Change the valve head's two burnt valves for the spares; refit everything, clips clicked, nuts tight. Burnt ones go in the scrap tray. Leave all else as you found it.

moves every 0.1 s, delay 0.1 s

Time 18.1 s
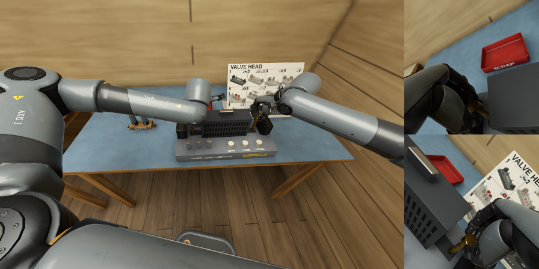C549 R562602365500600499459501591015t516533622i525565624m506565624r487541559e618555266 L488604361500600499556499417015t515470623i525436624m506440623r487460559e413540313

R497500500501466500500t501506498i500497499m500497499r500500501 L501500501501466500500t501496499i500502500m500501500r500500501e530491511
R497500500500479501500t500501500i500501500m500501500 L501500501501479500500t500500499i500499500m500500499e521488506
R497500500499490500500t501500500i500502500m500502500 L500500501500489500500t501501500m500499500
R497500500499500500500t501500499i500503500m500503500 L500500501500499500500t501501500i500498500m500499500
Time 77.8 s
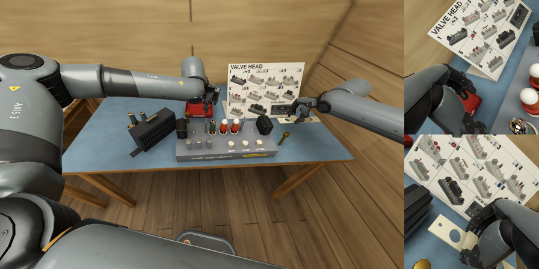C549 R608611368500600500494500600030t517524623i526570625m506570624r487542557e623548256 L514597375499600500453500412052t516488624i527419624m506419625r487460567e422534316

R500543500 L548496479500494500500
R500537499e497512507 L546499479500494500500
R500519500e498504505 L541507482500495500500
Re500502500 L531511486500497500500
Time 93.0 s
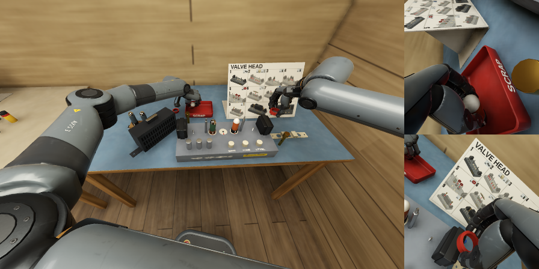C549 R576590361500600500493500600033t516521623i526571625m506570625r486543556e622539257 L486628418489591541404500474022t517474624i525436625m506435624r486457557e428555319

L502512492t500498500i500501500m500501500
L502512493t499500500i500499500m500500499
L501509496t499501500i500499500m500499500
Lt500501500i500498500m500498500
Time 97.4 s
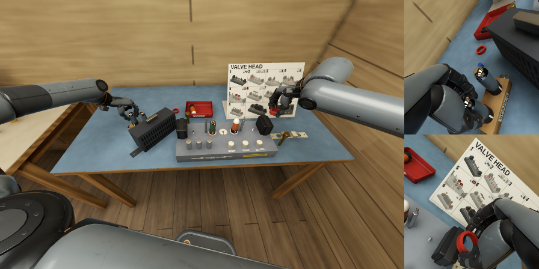C549 R576590361500600500493500600033t517521623i526571625m506570625r486543556e622539257 L406621385500600500440500420024t517473624i525432624m506434625r487460567e386538285

Lt500495499i501500500m500503499
L500499500t501487497i500502499m500507498r500500498
L500494500t501487497i500503498r500500497
L500486500t501487497i500505499m500507498r500500497
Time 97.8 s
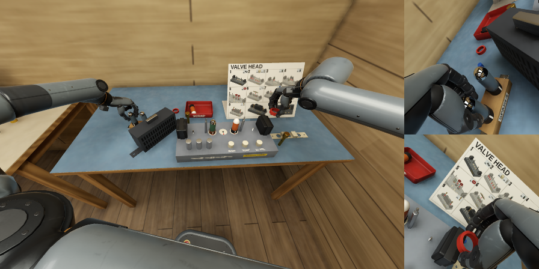C549 R576590361500600500493500600033t516521623i526571625m506570625r486543556e622539257 L406620384500600500440500420022t517472623i525433624m506434625r487460565e385538285

L500470500t501487497i500506499r500500497
L501455499r500500497
L501448499t501486496m500508497r500500497
L500451499i499507498r500500497
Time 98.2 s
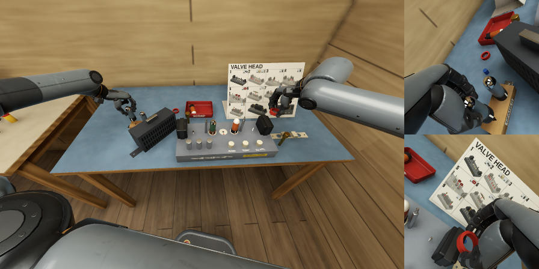C549 R576590361500600500493500600033t516521623i526571625m506570625r486543556e622539257 L406606385500600500440500420021t517471623i525433625m506434625r487460561e384533281

L500470499
L500490500t501485496m500509497r500499497
hold
Lt501488496i500505498m500507497
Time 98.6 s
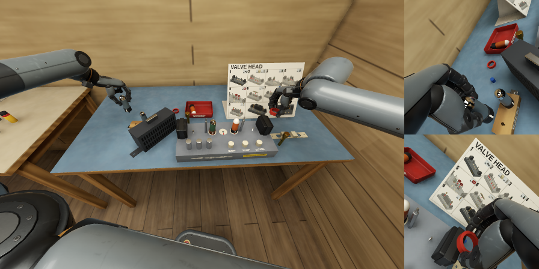C549 R576590361500600500493500600033t516521623i526571625m506570625r486543556e622539257 L406596385500600500440500420021t517471623i525433624m506434625r487459558e384532280

Lr500499499
hold
Lt501487497r500499499
hold
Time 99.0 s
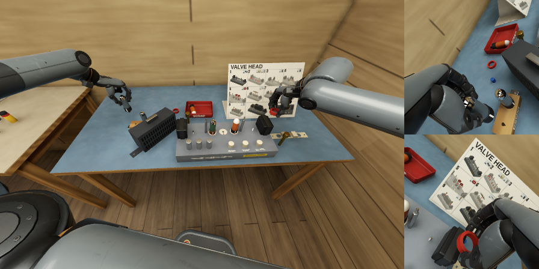C549 R576590361500600500493500600033t516521623i526571625m506570625r486543556e622539257 L406596385500600500440500420021t517472623i525433624m506434624r487458557e384532280

hold
L506479498e501492497
L514461497
L530465494t501486496i500506499
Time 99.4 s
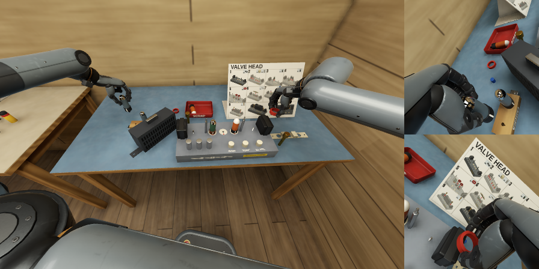C549 R576590361500600500493500600033t516521623i526571625m506570625r486543556e622539257 L407590384500600500440500420021t517472623i525433624m506434624r486458556e385529278

L545483490m500508497
Rt503518496 L552494490500500501500
L554498491t501484495i499507498m500509497
L554500491t501482495i499508498m500510497
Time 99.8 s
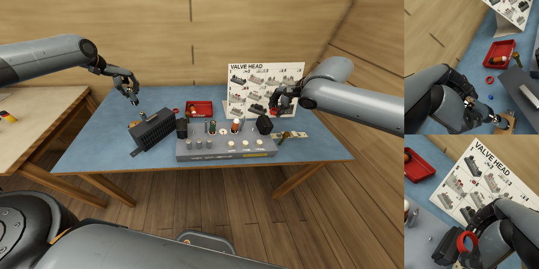C549 R576590361500600500493500600033t517521623i526571625m506570625r486543556e622539257 L426583381499600500440500420021t517471623i525433624m506434624r486458556e384528278

L554500490
L553500490m500510496
L554500490e508498515
L554500490
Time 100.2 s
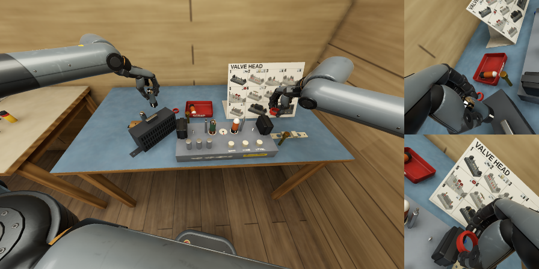C549 R576590361500600500493500600033t517521623i526571625m506570625r486543556e622539257 L446583377499600500440500420021t517471623i525433624m506434625r486458556e386528282

L554500490501500500500
L553500490
L553500490
Rt500518496 L553500490e521500526
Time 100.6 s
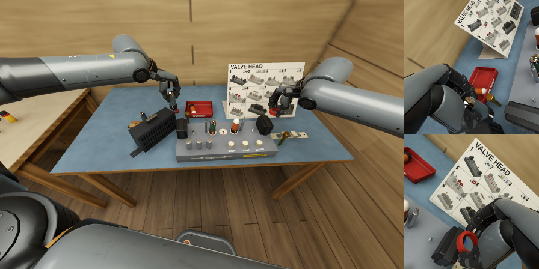C549 R576590361500600500493500600033t517521623i526571625m506570625r486543556e622539257 L472583373499600501440500420021t517471623i525433624m506434625r486458556e393529293

L554500490500500500500e525498527
L554499490
L553500490
L553500490
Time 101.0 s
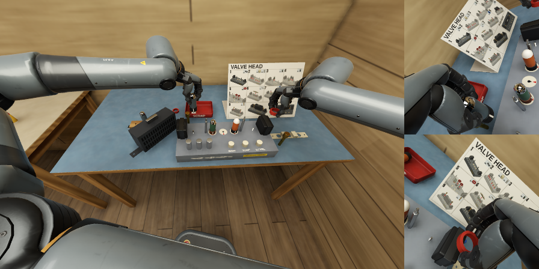C549 R576590361500600500493500600033t516521623i526571625m506570625r486543556e622539257 L492583369498600501440500420021t517471623i525434624m506434625r486458556e401529301

L553501490501500500500
L552506491e538502523
L548513491e538504520
L536524493e531510516
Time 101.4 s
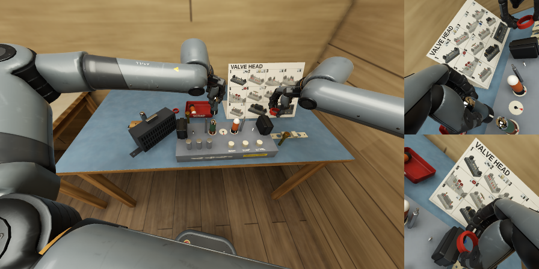C549 R576590361500600500493500600033t516521623i526571625m506570625r486543556e622539257 L515584365498600501440500420021t517471623i525434624m506434625r486458556e416530312

L522535496
L509542498
L502542500500500500500
L500526500
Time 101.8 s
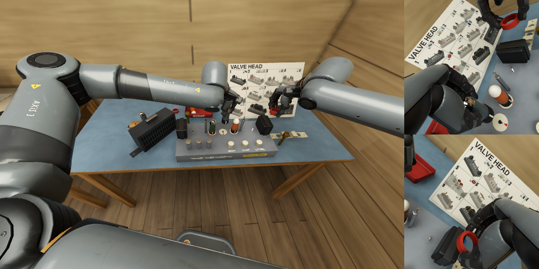C549 R575590361500600500493500600033t516521623i526571625m506570625r486543556e622539257 L526598363498600502440500420021t517471623i525434624m506434624r486458556e425536318

hold
hold
hold
hold
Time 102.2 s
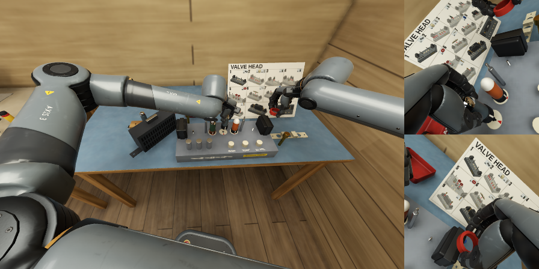C549 R575590361500600500493500600033t516521623i526571625m506570625r486543556e622539257 L526605363498600502440500420021t517471623i525434624m506434624r486458556e426540318

hold
L499500500
L499500500
hold
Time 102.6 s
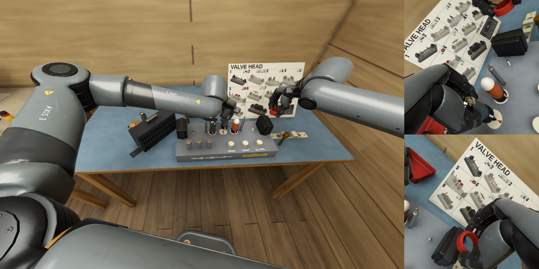C549 R576590361500600500493500600033t516521623i526571625m506570625r486543556e622539257 L526605363498600502440500420021t517471623i525434624m506434624r486458556e426540318

hold
L500503500
L499506499499499500500
L499508498
Rt503518496 L499508498499500499500
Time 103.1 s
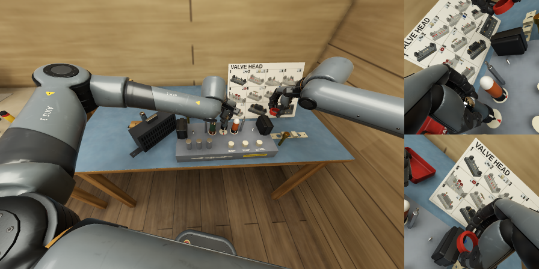C549 R576590361500600500493500600033t516521623i526571625m506570625r486543556e622539257 L526606363498600501441499420021t517471623i525434624m506434624r486458556e426541318

L500507500
L500506503
L500506502
L500507499
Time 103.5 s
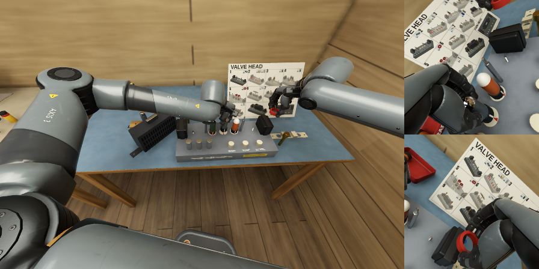C549 R576590361500600500493500600033t517521623i526571625m506570625r486543556e622539257 L526609363499600500441499420021t517471623i525434624m506434624r486458556e426543319

L500507499e500499500
L500507499e500499500
L499504500e500500500
Le499502500
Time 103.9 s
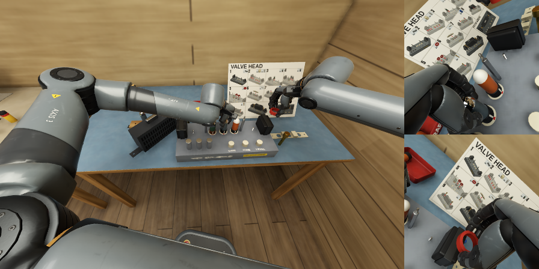C549 R576589361500600500493500600033t517521623i526571625m506570625r486543556e622539257 L526612363499600500441499420021t517471623i525434624m506434624r486458556e426543319

Rt500518496
hold
Lt502486496i500506498m500508497
Lt501495499i500502499m500503499
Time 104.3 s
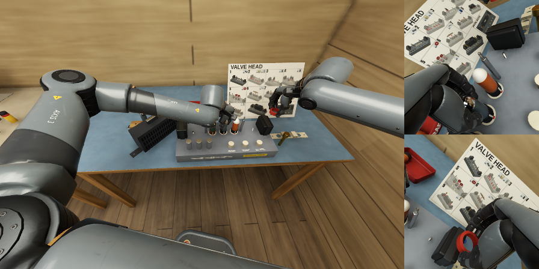C549 R576590361500600500493500600033t516521623i526571625m506570625r486543556e622539257 L526613363499600500441499420021t517471623i525434624m506435624r486458556e426544319

L500499500t500501500i500499500m500499500
Li500499500
Lt500501500i500498500m500498500
Lt500502500i500498500m500498500
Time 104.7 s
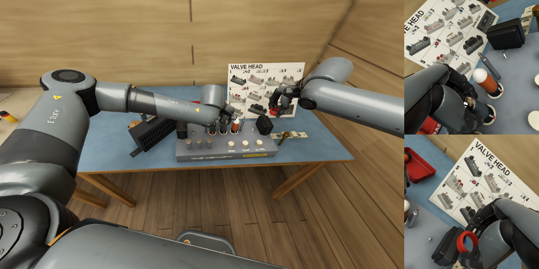C549 R576590361500600500493500600033t516521623i526571625m506570625r486543556e622539257 L526613363499600500441499420024t517473624i525432624m506433625r486458556e426544319

L500499500t500506500i501494501m500494500r500501502
L500495500t500508500i501493501m500493500r500501505
L500488500i500496500r500502506
L500473499t500503500r500502506
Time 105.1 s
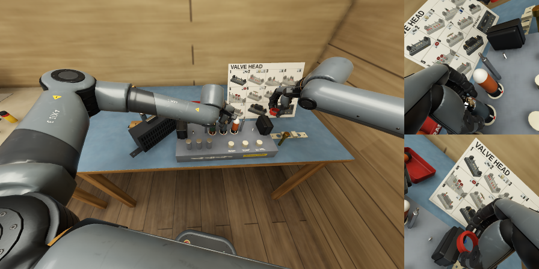C549 R576590361500600500493500600033t516521623i526571625m506570625r486543556e622539257 L526611363499600500441499419038t517480624i526425625m506426625r487459560e426543319

L501461499r500501505
L508464500500496500500r500500504
L516476500500492500500e516487503
L524488501500488500500e526493506
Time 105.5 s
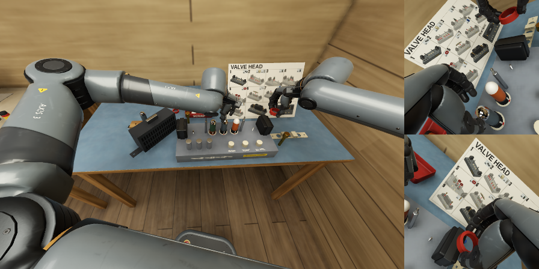C549 R576590361500600500493500600033t516521623i526571625m506570625r486543556e622539257 L527599363499600500443500418040t517482624i526425624m506425625r487460565e426538318

L528497502500486499500e532498507
L525506502500487499500e530503506
L518512501500490499500e526508505
L510509500501494500500
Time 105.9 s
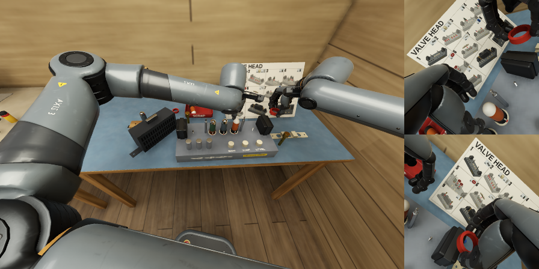C549 R575590361500600500493500600033t516521623i526571625m506570625r486543556e622539257 L537597364499600500459499409040t517482624i526425624m506425625r487460566e438536321

hold
hold
L499500500
L500502500
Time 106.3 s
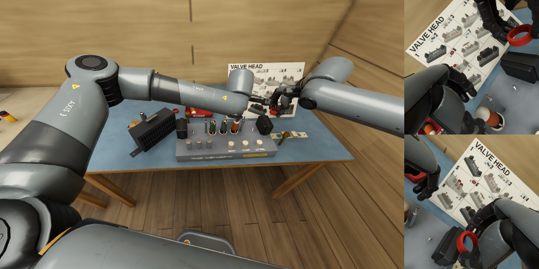C549 R576590361500600500493500600033t516521623i526571625m506570625r486543556e622539257 L540599364499600501464500407040t517482624i526425624m506425625r487460566e442538322

L499511501
L499520501
L498524500
Rt503518496 L499523500t500497500i500502500m500503500
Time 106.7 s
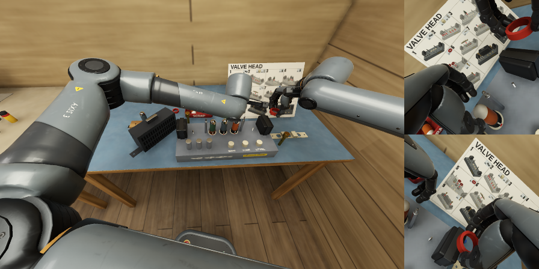C549 R576590361500600500493500600033t516521623i526571625m506570625r486543556e622539257 L540605364499600500463500407040t517482624i526425624m506425625r487460566e442541322

L499519500t500495500i500504500m500505500
L500512500t500495500i500504500m500505500
L500507500t500495500i500504500m500505500
L500504500t500496500i500504500m500505500
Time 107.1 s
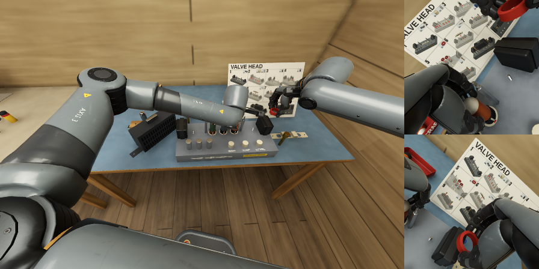C549 R576590361500600500493500600033t517521623i526571625m506570625r486543556e622539257 L539611364499600500463500407032t517478624i526429624m506429625r487460566e442544322

L500502500t500496500i500504500m500505500
Lt500496500i500504500m500505500
Rt500512498i500493499m500493498 Lt500501500i500504500m500505500
Ri500493499 Lt500497499i500501500m500502499
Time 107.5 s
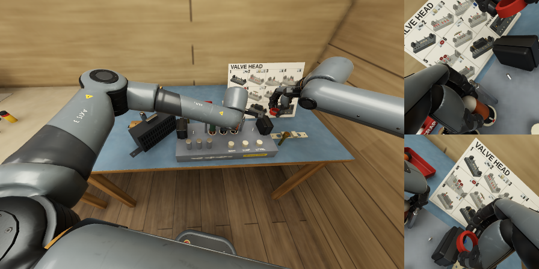C549 R576590361500600500493500600033t517521623i526571625m506570625r486543556e622539257 L539613364500600501463500407024t517474624i525433625m506435625r487460566e443545322

Ri500493499 Lt501490497i500502499m500503498r500500498
Rt500513498 Lt501483495i500504498m500505497r500500497
L499494499t501484496i500506498m500506497r500500497
L500486499i499507498m500507497r500500497e497489499
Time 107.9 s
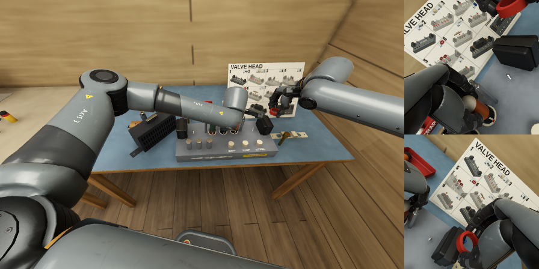C549 R576590361500600500493500600034t516520624i526571625m506570625r486543556e622539257 L539613364499600500463500407021t517472623i525433624m506435624r487460564e442545322

L500468500r500500497e496480498
L500453500r500500497e495475497
L500446499r500500497e495473496
Rt501514497i500493498 L500450498499500500500
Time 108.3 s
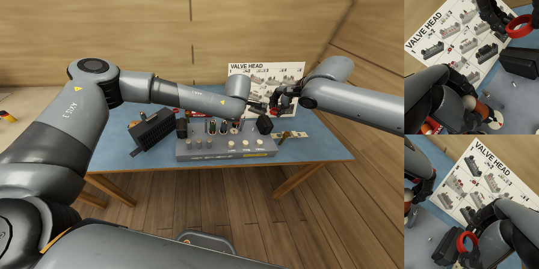C549 R576590361500600500493500600034t516520624i526571625m506570625r486543556e622539257 L539597364500600501463501407021t517472623i525433624m506435624r487460560e441535321

Rt502515497i500493498 L500468499r500499498
Ri500493498
Rm500492497
Rt501515497i500493499 Lr500499499
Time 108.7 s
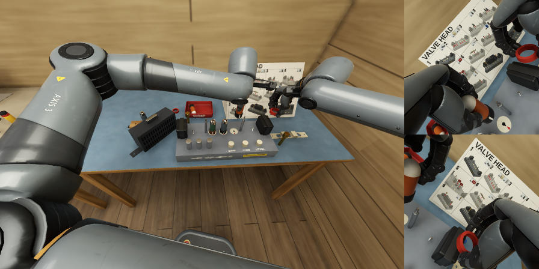C549 R576590361500600500493500600034t517520624i526571624m506570625r486543556e622539257 L539587364500600500463500407021t517472623i525433624m506435624r487459558e441532321

L498501502501501500500
L490504514503507502500
L481509528505513504500
L476512536506515505500
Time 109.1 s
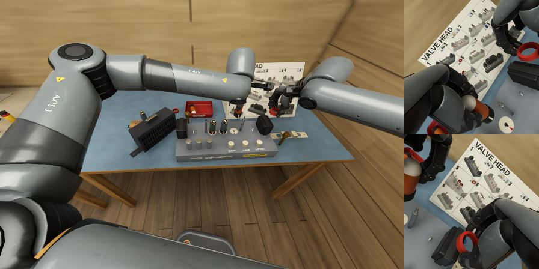C549 R575590361500600500493500600033t517520624i526571625m506569625r486543556e622539257 L538587367498600502460501409021t517472623i525433624m506435624r487458557e439532321

Rt501516497 L474513537506516505500
Ri500492498 L475513536506516505500e487504498
Rt501517496i500492498 L475512535506516505500
Ri500492498 L476511535506516505500
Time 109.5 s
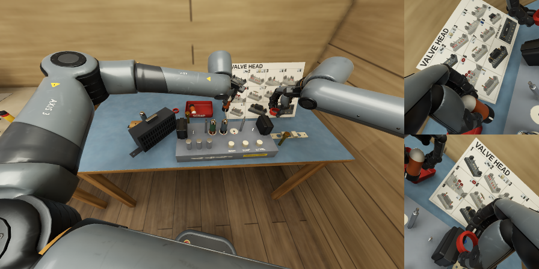C549 R576590361500600500493500600033t517520624i526571625m506569625r486543556e622539257 L526594384492599513437505423021t517472623i525433624m506435624r487458557e432536320

L475512535506516505500
L475512535507516505500
L475512535507516506500
L475512535507516506500
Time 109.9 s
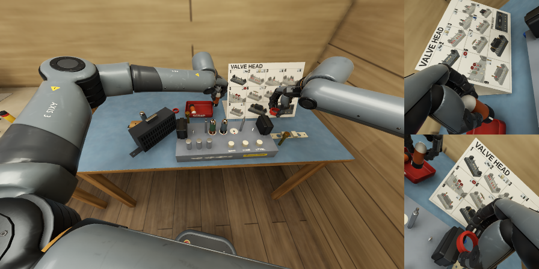C549 R576590361500600500493500600033t517520623i526571624m506570625r486543556e622539257 L516598398489597522422505438021t517472623i525433624m506435624r487458557e431538320

L476512535506516505500
L475513535506516505500
L476513535507516505500
L479517529506514505500
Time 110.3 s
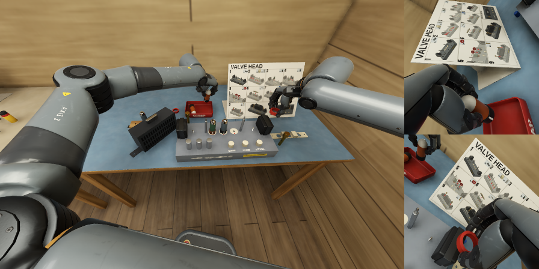C549 R576590361500600500493500600033t517520623i526571624m506570625r486543556e622539257 L504605415488593535408503462021t517472623i525433624m506435624r487458557e435546321

L484520522504511504500
L491514512503506503500
hold
hold
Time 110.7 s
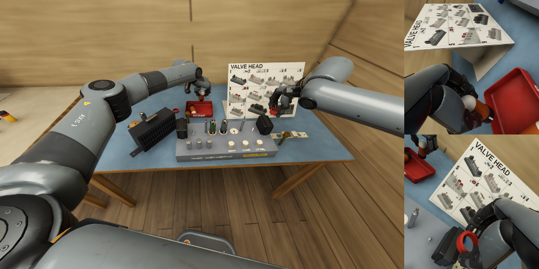C549 R576590361500600500493500600033t517520623i526571624m506570625r486543556e622539257 L499611423489591540403500474021t517472623i525433624m506435624r487458557e440551322

hold
hold
hold
L497509501t501489498m500507498r500499499
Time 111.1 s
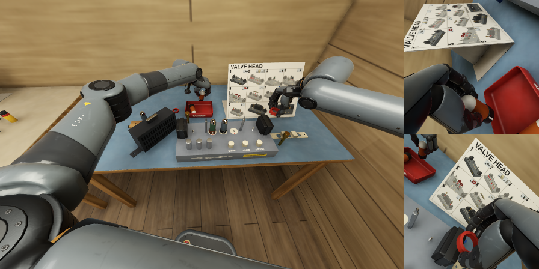C549 R576590361500600500493500600033t517520623i526571624m506570625r486543556e622539257 L499611423489591541403500474021t517472623i525433624m506435624r487458557e440551322

L494519501t501490498i500506499m500506498
L495527500t501491498i500505499m500505498e504511500
L498527500t501491498
L500520500t501492498i500504499m500504499
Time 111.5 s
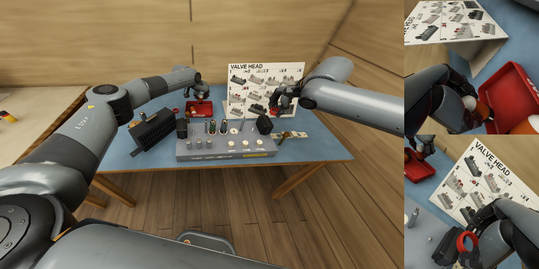C549 R576590361500600500493500600033t517520623i526571624m506570625r486543556e622539257 L497618423489591541403500474021t517473623i525434624m506436624r486457556e441554322

L501511499
L502507495
L502508490t501493498
L502510488
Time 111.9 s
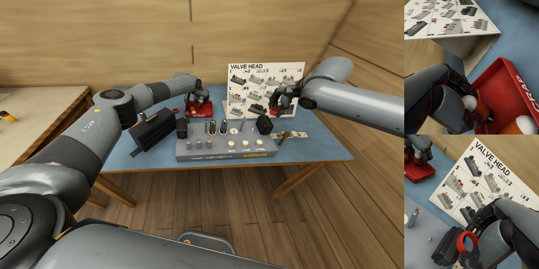C549 R575590361500600500493500600033t517520623i526571624m506570625r486543556e622539257 L498624423489590541403500474022t517473623i525434624m506436625r486457556e442557322

L503512488m500503499
L503512489i500503499
L502512490t501494499m500502499
L501514492t500498500i500501500m500501500
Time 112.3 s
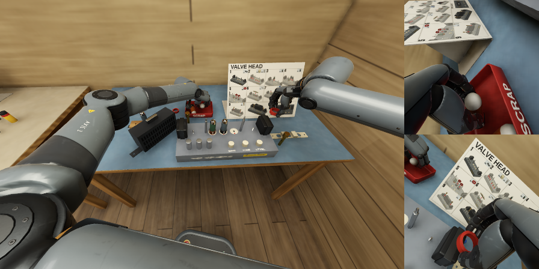C549 R576590361500600500493500600033t517520623i526571624m506570625r486543556e622539257 L499628418489590541403500474022t517473623i525433624m506436624r486457556e437557321

L501514494t500501500i500499500m500500501
L501509497m500499501
L501503499t500501500i500498500m500498500
Lt500502500i500498500m500497500
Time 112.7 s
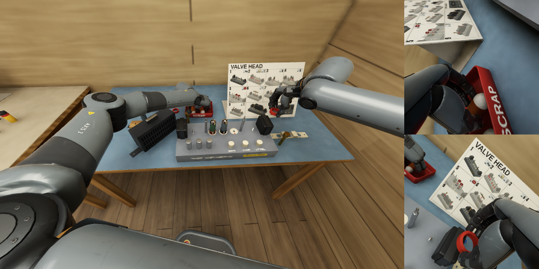C549 R576590361500600500493500600033t517520623i526571624m506570625r486543556e622539257 L499633415489590541403500474026t517475623i525432624m506435625r486457556e436559320

L500498499t500505500i500496500m500494500r500501502
L500493500t500504500m500494500r500501505e499491500
L500486500t500502500r500501505e497489501
L500475500r500501505e493487500
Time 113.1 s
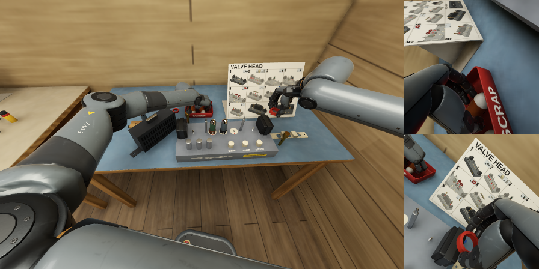C549 R576590361500600500493500600033t517520623i526571624m506570625r486543556e622539257 L500633415489591541403500474034t517479624i526428624m506429625r487458559e435558321

L498467499500499500500t500502500i500498500m500497500r500501505e489483499
L488465496498495498500i500497500r500501504e481478497
L476469491497491497500i500498500r500501503e470477492
L464474487496488496500e462477487
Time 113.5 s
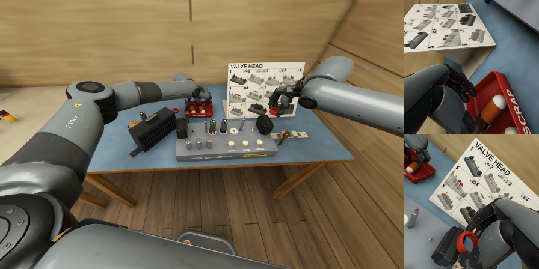C549 R575589361500600500493500600033t517520623i526571624m506570625r486543556e622539257 L498620414488591540404501471038t517481623i526426624m506425625r487459565e430550320

L457479485494485495500
L453482484494484494500
L454481484494483494500
L454482483494483495500
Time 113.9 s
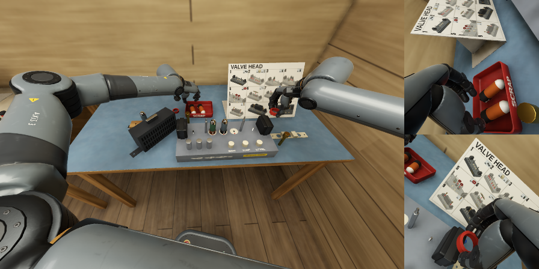C549 R576590361500600500493500600033t517520623i526571624m506570625r486543556e622539257 L478609407488595530414505449040t517481623i526425624m506425625r487460567e409541311

L455483484494484495500
L457485485494484494500
L459488486493483494500e478488477
L462490487493483495500e482489479
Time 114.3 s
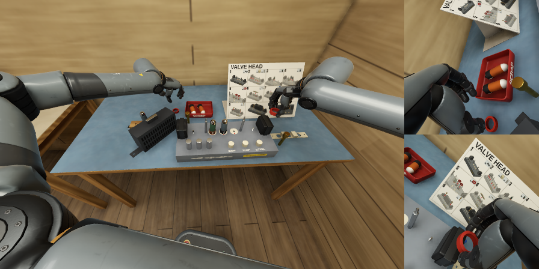C549 R576590361500600500493500600033t517520623i526571624m506570625r486543556e622539257 L461603401489597521428506431040t517481623i526425624m506425625r487460567e400537303

L462491487494484495500e483491479
L458494485495486495500e481492474
L452498483495487496500
L451504483495486496500
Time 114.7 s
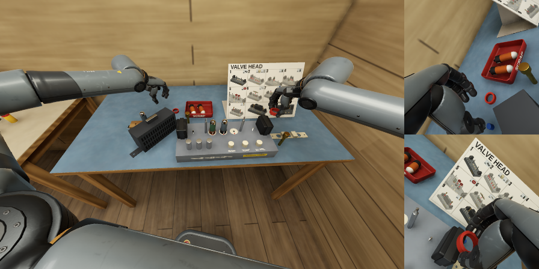C549 R576590361500600500493500600033t517520623i526571624m506570625r486543556e622539257 L442599393494599509449505414040t517481623i526425624m506425625r487460567e389532290

L453511484495485495500
L461520486495486496500
L470523490496489497500
L483516495498494498500
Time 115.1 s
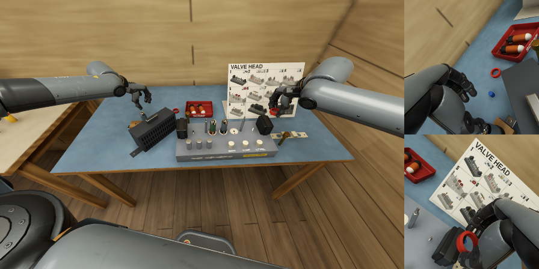C549 R576590361500600500493500600033t517520623i526571624m506570625r486543556e622539257 L425604387498600502466502406040t517481623i526425624m506425625r487460567e386532283

hold
hold
hold
hold
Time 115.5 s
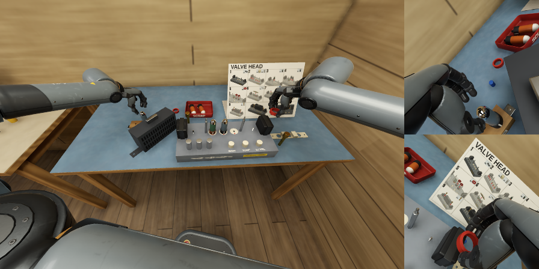C549 R576590361500600500493500600033t517520623i526571624m506570625r486543556e622539257 L421608386500600501471501404040t517481623i526425624m506425625r487460567e385533281

L500519500
L500535499t500497500i500502500m500503500
L500532499t500495500i500504500m500505500
L500517500t500495500i500504500m500505500
